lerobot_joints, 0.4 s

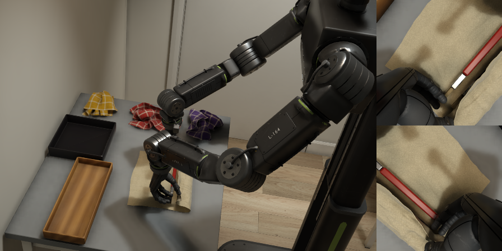R joints 34 11 -59 60 40 -80 36, 415 -65 48, -70 -5 -71, 71 6 -70, 18, tips 12 24 105, 18 54 105, 3 54 105, -11 54 102, -24 56 92. L joints 33 18 -60 65 43 -79 35, 411 117 44, -70 5 -71, -71 4 70, 20, tips 12 -23 105, 18 -56 106, 3 -56 105, -11 -56 102, -23 -58 92. Torso joints 913. Base. Camera 336 1093 1111, 5 -78 -63, -98 -15 11
{"right_j1.pos": 33.5, "right_j2.pos": 10.9, "right_j3.pos": -59.1, "right_j4.pos": 60.4, "right_j5.pos": 39.9, "right_j6.pos": -79.6, "right_j7.pos": 36.2, "right_grip.pos": 22, "right_thumb_x.pos": 12.5, "right_thumb_y.pos": 23.5, "right_thumb_z.pos": 105.0, "right_index_x.pos": 17.7, "right_index_y.pos": 54.0, "right_index_z.pos": 105.4, "right_middle_x.pos": 3.1, "right_middle_y.pos": 54.4, "right_middle_z.pos": 105.3, "right_ring_x.pos": -10.7, "right_ring_y.pos": 54.4, "right_ring_z.pos": 101.9, "right_little_x.pos": -23.5, "right_little_y.pos": 55.7, "right_little_z.pos": 92.0, "left_j1.pos": 32.5, "left_j2.pos": 18.3, "left_j3.pos": -59.5, "left_j4.pos": 64.7, "left_j5.pos": 43.0, "left_j6.pos": -78.7, "left_j7.pos": 34.8, "left_grip.pos": 25, "left_thumb_x.pos": 12.4, "left_thumb_y.pos": -23.0, "left_thumb_z.pos": 104.6, "left_index_x.pos": 18.0, "left_index_y.pos": -55.5, "left_index_z.pos": 105.8, "left_middle_x.pos": 3.2, "left_middle_y.pos": -55.7, "left_middle_z.pos": 105.4, "left_ring_x.pos": -10.7, "left_ring_y.pos": -55.7, "left_ring_z.pos": 102.2, "left_little_x.pos": -23.1, "left_little_y.pos": -57.5, "left_little_z.pos": 92.2, "t1.pos": 913.2, "forward.pos": 0.0, "left.pos": 0.0, "turn_left.pos": 0.0}

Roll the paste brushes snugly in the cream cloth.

{"right_j1.pos": 36.2, "right_j2.pos": 14.1, "right_j3.pos": -63.2, "right_j4.pos": 65.4, "right_j5.pos": 41.8, "right_j6.pos": -78.6, "right_j7.pos": 40.2, "right_grip.pos": 34, "right_thumb_x.pos": 12.5, "right_thumb_y.pos": 18.3, "right_thumb_z.pos": 104.3, "right_index_x.pos": 17.7, "right_index_y.pos": 60.3, "right_index_z.pos": 105.4, "right_middle_x.pos": 3.1, "right_middle_y.pos": 60.7, "right_middle_z.pos": 105.3, "right_ring_x.pos": -10.7, "right_ring_y.pos": 60.9, "right_ring_z.pos": 102.0, "right_little_x.pos": -23.5, "right_little_y.pos": 62.4, "right_little_z.pos": 92.0, "left_j1.pos": 35.3, "left_j2.pos": 21.8, "left_j3.pos": -63.6, "left_j4.pos": 69.7, "left_j5.pos": 45.1, "left_j6.pos": -77.1, "left_j7.pos": 37.6, "left_grip.pos": 34, "left_thumb_x.pos": 12.4, "left_thumb_y.pos": -19.3, "left_thumb_z.pos": 104.6, "left_index_x.pos": 18.0, "left_index_y.pos": -59.4, "left_index_z.pos": 105.7, "left_middle_x.pos": 3.2, "left_middle_y.pos": -58.7, "left_middle_z.pos": 105.5, "left_ring_x.pos": -10.7, "left_ring_y.pos": -59.8, "left_ring_z.pos": 102.2, "left_little_x.pos": -23.1, "left_little_y.pos": -61.6, "left_little_z.pos": 91.2, "t1.pos": 913.0, "forward.pos": 0.0, "left.pos": 0.1, "turn_left.pos": 0.0}
